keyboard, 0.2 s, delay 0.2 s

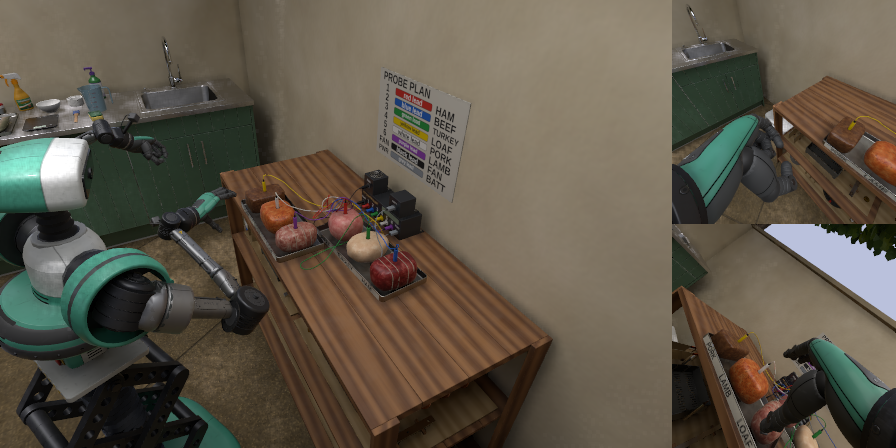R -369 712 1085, 47 72 52, 17 -65 74, 96, tips 15 -12 123, 21 101 126, 4 107 126, -13 107 122, -28 104 102. L -610 632 1295, 58 81 -1, 4 -4 -100, 12, tips 17 -28 107, 17 -66 107, 7 -44 74, -10 -40 66, -21 -39 59. Base. Camera 905, 0 57 82, 100 0 0

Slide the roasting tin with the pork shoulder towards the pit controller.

esc
